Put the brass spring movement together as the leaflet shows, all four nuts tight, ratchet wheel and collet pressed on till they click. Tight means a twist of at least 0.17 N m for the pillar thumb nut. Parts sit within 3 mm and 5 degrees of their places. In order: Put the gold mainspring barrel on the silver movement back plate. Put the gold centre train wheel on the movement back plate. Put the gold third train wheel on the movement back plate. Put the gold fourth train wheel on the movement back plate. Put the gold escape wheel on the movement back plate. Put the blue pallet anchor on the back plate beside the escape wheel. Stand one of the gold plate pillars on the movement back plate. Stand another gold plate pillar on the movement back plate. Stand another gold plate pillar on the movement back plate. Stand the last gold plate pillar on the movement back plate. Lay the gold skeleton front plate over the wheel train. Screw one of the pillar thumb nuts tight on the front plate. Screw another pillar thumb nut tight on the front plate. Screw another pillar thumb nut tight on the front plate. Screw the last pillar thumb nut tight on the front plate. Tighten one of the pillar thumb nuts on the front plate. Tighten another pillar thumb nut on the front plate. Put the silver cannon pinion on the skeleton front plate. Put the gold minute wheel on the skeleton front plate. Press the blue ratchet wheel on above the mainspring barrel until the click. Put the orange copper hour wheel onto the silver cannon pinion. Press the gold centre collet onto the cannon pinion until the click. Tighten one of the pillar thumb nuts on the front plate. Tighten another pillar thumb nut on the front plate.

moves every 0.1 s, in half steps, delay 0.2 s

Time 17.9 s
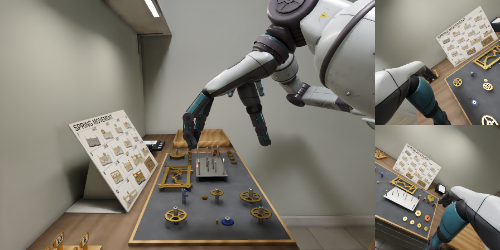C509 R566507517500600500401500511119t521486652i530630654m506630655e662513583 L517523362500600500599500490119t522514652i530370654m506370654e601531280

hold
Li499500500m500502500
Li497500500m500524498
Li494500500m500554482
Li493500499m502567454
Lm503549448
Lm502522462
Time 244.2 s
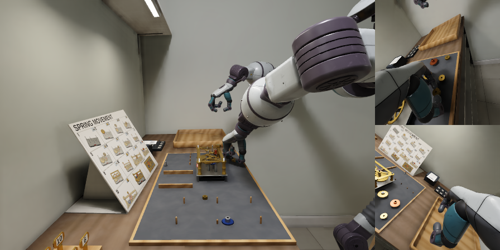C509 R544534577500600500400500494018t524531633i526585635m509554593e675484628 L547578494500600500556500417009t524463633i527423634m509444579e567484364

L494398489500490498500e512430486
L493418477500480498500e515446478
L489442465501470496500
L486468460501464496500
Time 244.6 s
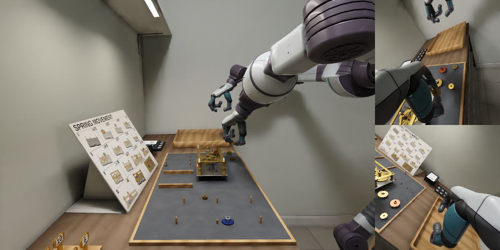C509 R545534577500600500400500494018t524531633i526585635m509554593e675484628 L546558492500600500562500422009t524463633i527423634m509444579e569470360

L484492458499462496500
L484500460499462496500e507504481
L486502460499464496500e508500483
L486500460499464496500e508498483
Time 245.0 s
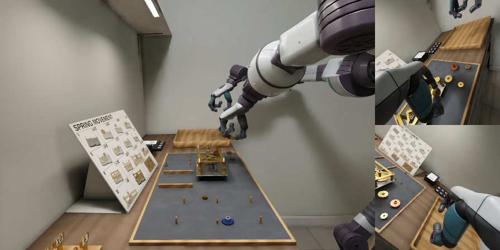C509 R544534577500600500400500494018t524531633i526585635m509554593e675484628 L543554483503600502582499442009t524463633i527423634m509444579e572469354

L486500460499464496500e506498487
L486500460499462496500
L486502458497462496500
R500500500 L486500458497464496500
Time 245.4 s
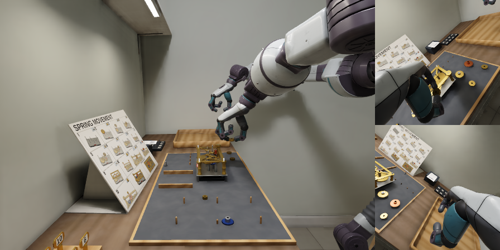C509 R545534577500600500400500494018t524531633i526585635m509554593e675484628 L540554474506600504594496467009t524463633i527423634m509444579e574470351

L486502460497464496500
L486500460497464496500e503496494
L486500460497462494500e502494498
L484500458497462494500e502492500
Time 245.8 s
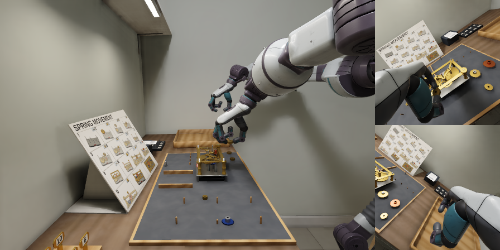C509 R545534577500600500400500494018t524531633i526585635m509554593e675484628 L537554465507600506600493494009t524463633i527423634m509444579e575470348

L484500458497464494500
L486500460497464494500
L488504459497464494500
L484500458495464495500e500498500
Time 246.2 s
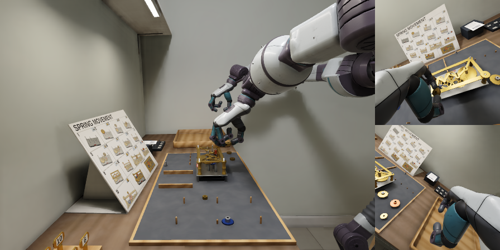C509 R545535577500600500400500494018t524531633i526585635m509554593e675483628 L534554456510599508597489522009t524463633i527423634m509444579e576470347

L484500460495464495500e499496504
L487508463495464495500e497498506
L489516465495468495500e497506505
L493524479497482496500e497508505
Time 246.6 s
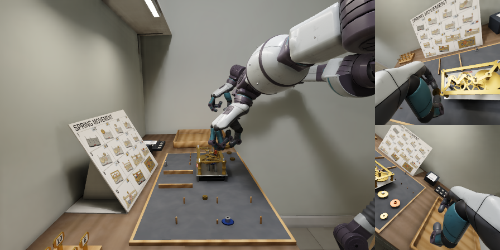C509 R545535577500600500400500494018t524531633i526585635m509554593e675484628 L531555447512599509587485547009t524463633i527423634m509444579e576470346

L499532490
L498518498500498500500
hold
L500500502498500500500
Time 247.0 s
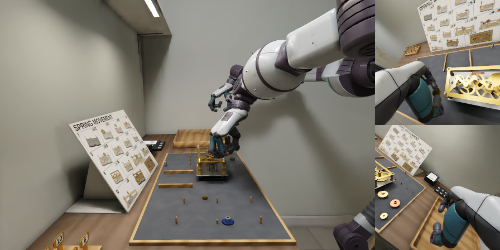C509 R544534577500600500400500494018t524531633i526585635m509554593e675484628 L530560444513599509582484555009t524463633i527423634m509444579e575472347

hold
hold
hold
hold
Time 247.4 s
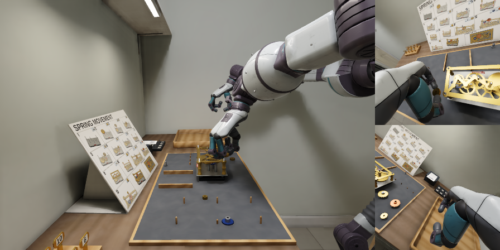C509 R544534577500600500400500494018t524531633i526585635m509554593e675484628 L530560444513599508582485555009t524463633i527423634m509444579e575472347

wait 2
L499502508497500506500
L498506514494500515500
L499508518490500518500
L501508518490500516500
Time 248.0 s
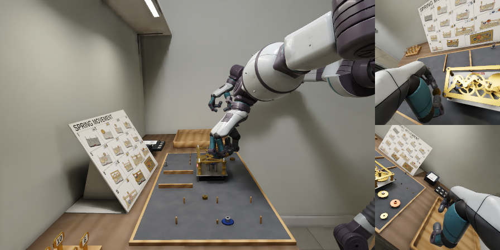C509 R545534577500600500400500494018t524531633i526585635m509554593e675484628 L530560446508600506583490555009t524463633i527423634m509444579e574472349

L500506514492500513500
L499504510495500509500
L500504502
L500506500500502500500
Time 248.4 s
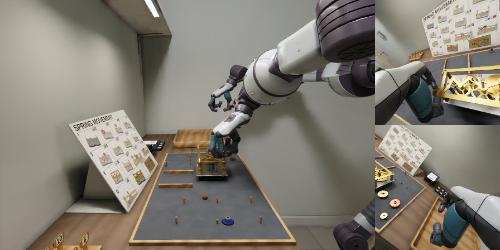C509 R544534577500600500400500494018t524531633i526585635m509554593e675484628 L529562449498600500583501556009t524463633i527423634m509444579e571472355

L500508500500510500500
L500508500500520500500e508494483
L500508498500526500500e511492478
L500506498500526502500e511496478
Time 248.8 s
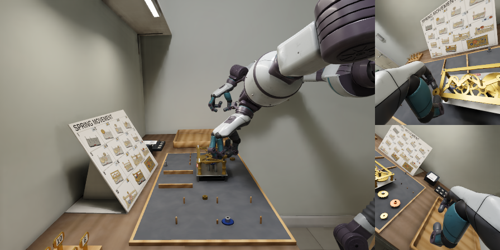C509 R544535577500600500400500494018t524531633i526585635m509554593e675484628 L529563449498600500587502549009t524463633i527423634m509444579e572472354

L500504498500524502500
L502504500502518500500
L502500500502510500500
hold
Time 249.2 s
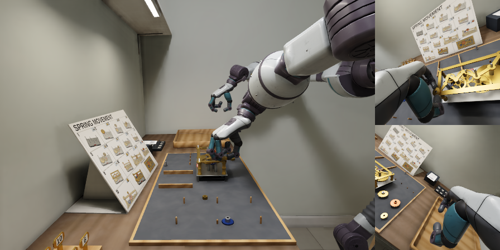C509 R544534577500600500400500494018t524531633i526585635m509554593e675484628 L529564448498600500594502533009t525463633i527423635m509444579e574472350

hold
L500500500500502500500t500496499i501505498m500500499
L500500500500504500500t500499500i500502500m500500499
Lt500501500i500499500m500500501
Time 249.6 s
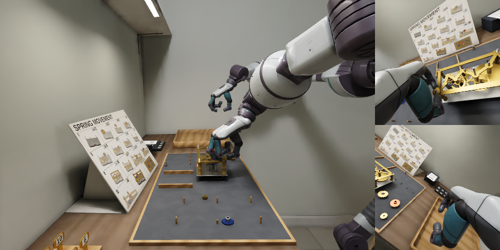C509 R544534577500600500400500494018t524531633i526585635m509554593e675484628 L529564448498600501595502531009t525463633i527423635m509444579e574472349

Lm500500501
L502500500500498498500t500501500
L502498500499496496500t500501500i500499500
L506498503499496496500t500503500i500497500
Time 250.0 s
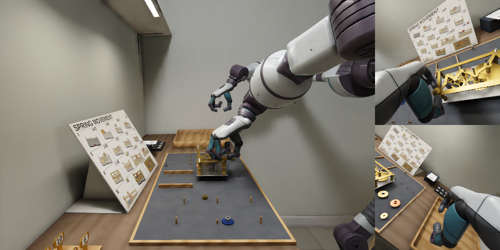C509 R545534577500600500400500494018t524531633i526585635m509554593e675484628 L529564448498600501595502530011t525464633i526421635m509444580e574472349

L513500508i499497500
L512500516i499497499
L508500525i500500499e489494524
L510500529i501503498
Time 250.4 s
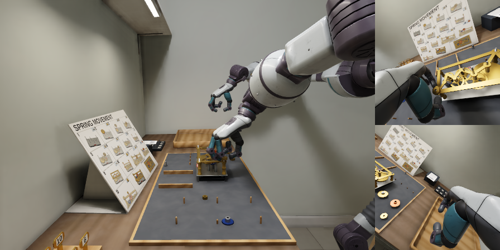C509 R544534577500600500400500494018t524531633i526585635m509554593e675484628 L531564450500600500595500533017t525467633i525414636m509444580e573472350

L506500527i501506498
L470502504i501507498
L436500479i500506499e505500489
L460498471i500500501m500501504
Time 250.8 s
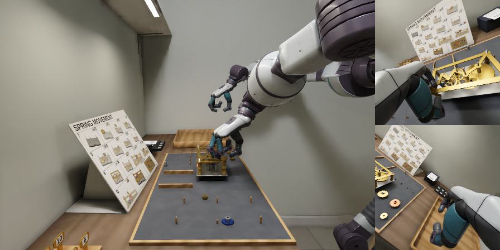C509 R545535578500600500400500494018t524531633i526585635m509554593e675484628 L529564454500600500595500532016t525467633i526418634m509444580e572472355

L502498473i500498501m500501508
L520500469t498498500
L517502461t495498500m500500505
L502504453t494498499
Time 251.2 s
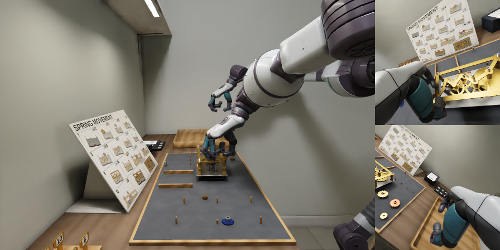C509 R545535578500600500400500494018t524531633i526585635m509554593e675484628 L526564449500600500595500532017t529469634i526418635m509446586e574471350

L492504459t494497498e518498467
L527504488e508496485
L565500519t500499500m500500501e497496506
L543498530t502501501i500499501m500500503e489498522
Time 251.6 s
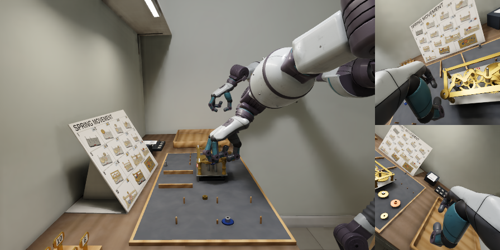C509 R544534577500600500400500494018t524531633i526585635m509554593e675484628 L527564442500600500595500533015t522467633i526417635m509445588e577472345

L498498527m500500504
L478502527
L483502537i500502499
L498500543
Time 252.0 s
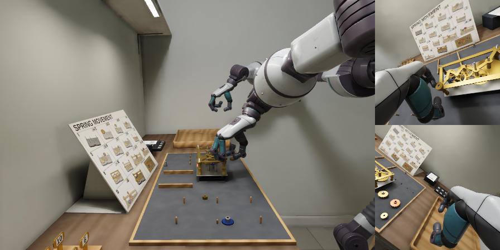C509 R545534577500600500400500494018t524531633i526585635m509554593e675484628 L532564448500600500594500533017t524467633i525414636m509446592e574471349

L505500538i500504498e485498534
L473498512e494494515
L439498482i500505499e503500494
L459500469i500501500e509498481
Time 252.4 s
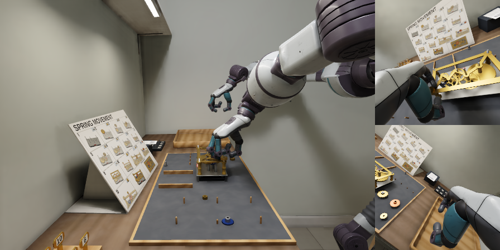C509 R545535578500600500400500494018t524531633i526585635m509554593e675484628 L529564454500600500595500532016t524468633i526417635m509445592e571471355

L502502471i500499501
L520500469
L519504461
L502504455t495497499
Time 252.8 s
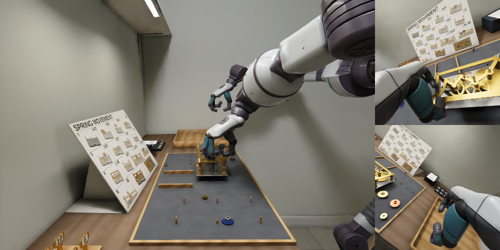C509 R545535578500600500400500494018t524531633i526585635m509554593e675484628 L526564449500600500595500532018t528469634i526417635m509445592e574471350

L494504458t495497499
L526504486t497496498e508496487
L563502519t500499499e495496511
L543498530
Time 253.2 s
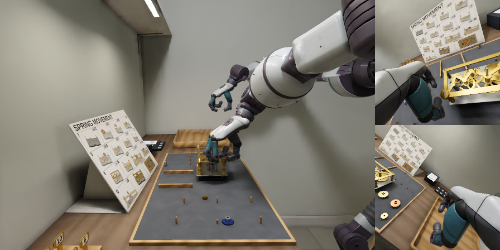C509 R544534576500600500400500494018t524531633i526585635m509554593e675484628 L529564442500600501595500533015t522467633i526416636m509445592e577471344

L500500526
L478498527
L483502535
L498502541i501504498e482496541
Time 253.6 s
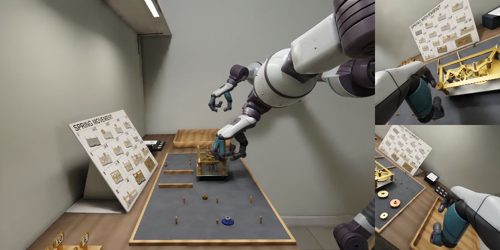C509 R545534577500600500400500494018t524531633i526585635m509554593e675484628 L532564448500600500594500533017t523467633i525413636m509445592e575472348

L503500538e485496534
L472498514t501501501i501506498e494500513
L439500482e503506492
L457498470i499500500e509498481
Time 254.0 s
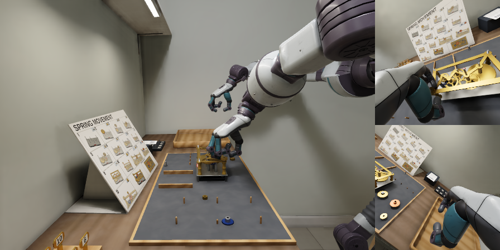C509 R545535578500600500400500494018t524531633i526585635m509554593e675484628 L529564454500600500595500532015t524467633i526417635m509445592e571472355

L502502471
L522500471i500498501
L519504461t495497499
L502504453t494497498
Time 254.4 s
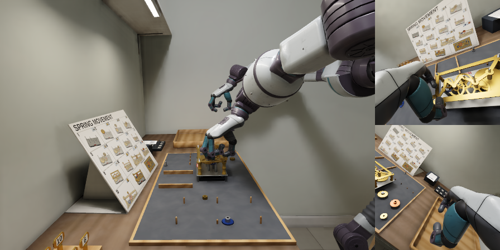C509 R544534577500600500400500494018t524531633i526585635m509554593e675484628 L525564450500600500595500532018t529469634i526417635m509445592e573471352

L494504458t495496498e518498467
L526504486t497496498e508492487
L563502519t500499500e497498505
L543498530t502501501e489498522
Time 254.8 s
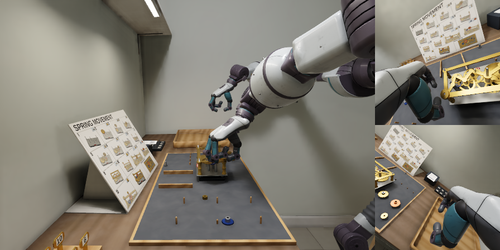C509 R544534576500600500400500494018t524531633i526585635m509554593e675484628 L529564442500600501595500533015t522466633i526416635m509445592e577471344

L500500526
L476496530
L485506534
L498502541i500503499
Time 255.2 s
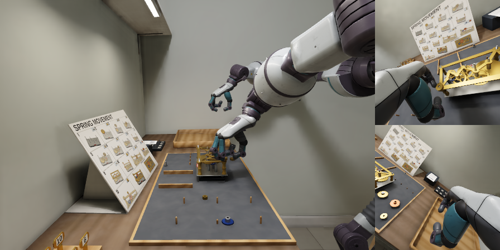C509 R545534577500600500400500494018t524531633i526585635m509554593e675484628 L532564448500600500594500533017t524467634i525414636m509445592e574471349

L505500538i501504499
L473500512i501505498e494500513
L439500482i501505499e503496494
L457500470i500501500
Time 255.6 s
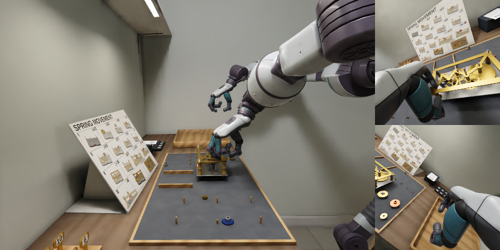C509 R545535578500600500400500494018t524531633i526585635m509554593e675484628 L529564454500600500595500532016t524467634i526416635m509445592e572472354

L502500471i500499501
L522502469
L519502461t494498499
L503504453t492497498e519496465
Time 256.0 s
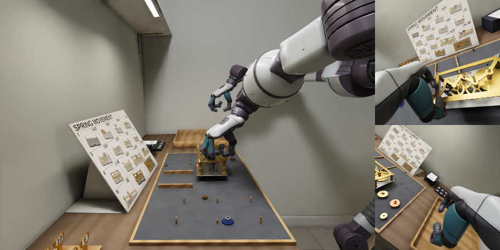C509 R545535578500600500400500494018t524531633i526585635m509554593e675484628 L526564450500600500595500532018t530469634i526417635m509445592e573472350

L494504458t494497498
L526504486t496496498
L563504519t500499500e497502505
L543500530t502501501e489496522
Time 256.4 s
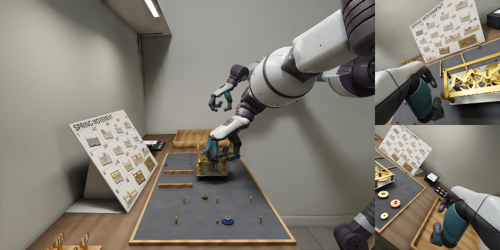C509 R544534576500600500400500494018t524531633i526585635m509554593e675484628 L529564442500600501595500533015t522467633i526417636m509445592e577471344

L499498524
L480500517t502501500
L482504515i500501499
L483502510
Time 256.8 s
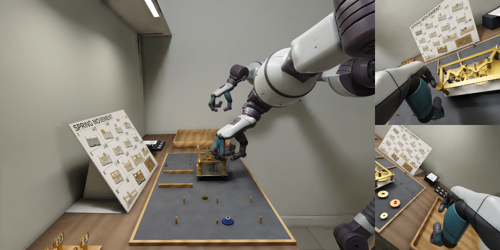C509 R545534577500600500400500494018t524531633i526585635m509554593e675483628 L532564447500600500594500533017t524467634i525415636m509445592e575471348

L484500504i500502499
L490498499
hold
Li500499500
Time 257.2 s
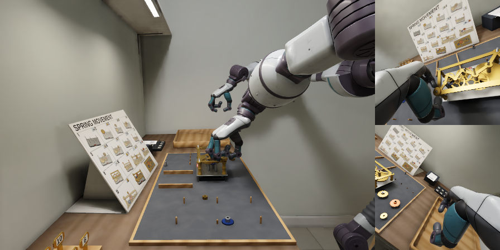C509 R545534577500600500400500494018t524531633i526585635m509554593e675483628 L529564448500600500595500532016t524467633i526417635m509445592e574472349

Li500499500
hold
hold
L507500505
L512500510
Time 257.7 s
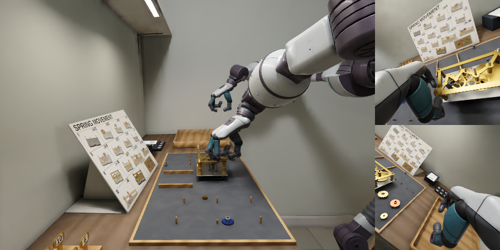C509 R544534577500600500400500494018t524531633i526585635m509554593e675483628 L529564448500600500595500532016t524467633i526416635m509445592e574472349

L508500517
L505500523i500501500
L508502527e488494528
L506502525e489494524
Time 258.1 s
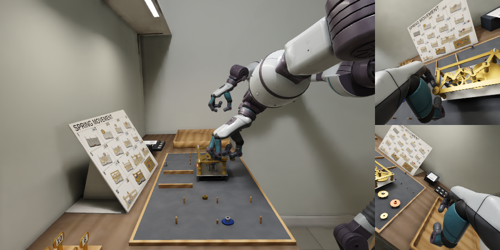C509 R544534577500600500400500494018t524531633i526585635m509554593e675483628 L531564450500600500595500532017t524467633i525414636m509445592e573472352

L470500504i501505499e497498506
L437498481
L458500472i500501500
L502502473i500499500
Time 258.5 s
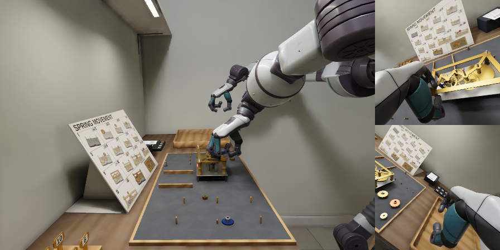C509 R545534578500600500400500494018t524531633i526585635m509554593e675484628 L527564453500600500595500532016t524468633i526417635m509445592e572472354

L522502469
L518502459t495499500
L501504451t493498500e521494461
L494504456t493497499
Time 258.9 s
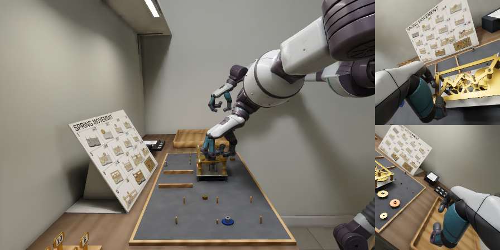C509 R545535578500600500400500494018t524531633i526585635m509554593e675484628 L526564449500600500595500532018t530469634i526417635m509445592e574472348

L524506484t495496498
L561504520t499498499e497500505
L541498531t502500500
L500496526
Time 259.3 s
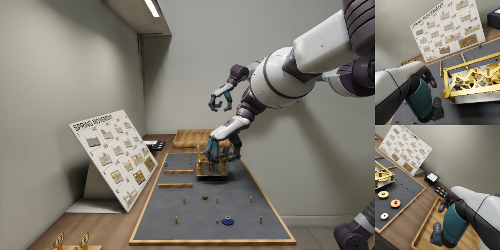C509 R544534576500600500400500494018t524531633i526585635m509554593e675484628 L531565443500600501595500532015t522467633i526417635m509445592e576472345

L481500521
L480502519i500501500
L483502510
L486500500i500502500
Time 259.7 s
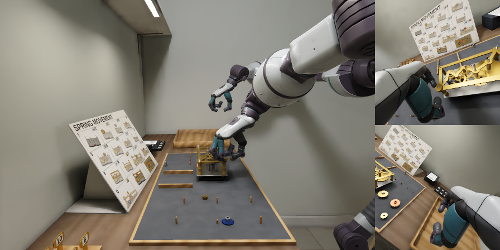C509 R545534577500600500400500494018t524531633i526585635m509554593e675483628 L531564448500600500594500533016t524467633i525415635m509445592e574472349

L491498495i500501500
hold
hold
hold
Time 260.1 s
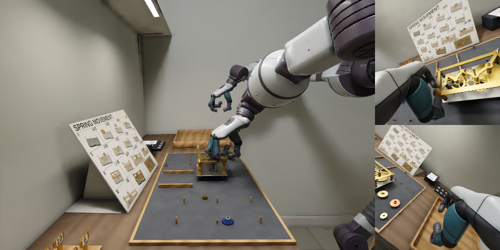C509 R545534577500600500400500494018t524531633i526585635m509554593e675483628 L529564448500600500595500532016t524467633i526417635m509445592e574472349

hold
hold
L500500500
hold
